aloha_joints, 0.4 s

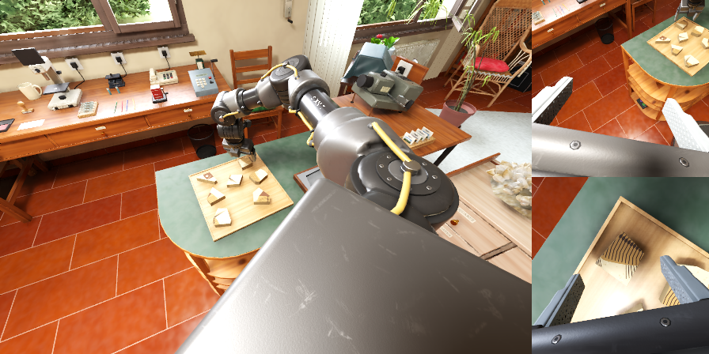R joints 87 45 -117 74 -65 -14 10, 580 -514 77, 13 -32 -94, -93 -37 0, 93. L joints 97 59 -62 112 -65 14 -102, 555 238 483, 45 -67 -60, -89 -34 -30, 110. Torso joints 840. Base. Head -52 49. Camera 99 -61 692, 40 -52 -75, -79 -62 0
[1.699, 1.034, -1.086, 1.963, -1.138, 0.250, -1.788, 1.00, 1.526, 0.784, -2.047, 1.291, -1.127, -0.242, 0.166, 0.85, 0.840, 0.000, 0.000, 0.000, -0.905, 0.855]

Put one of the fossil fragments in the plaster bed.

[1.699, 1.033, -1.086, 1.961, -1.138, 0.249, -1.788, 1.00, 1.488, 0.769, -2.051, 1.233, -1.084, -0.233, 0.133, 0.85, 0.840, 0.000, 0.000, 0.000, -0.903, 0.854]
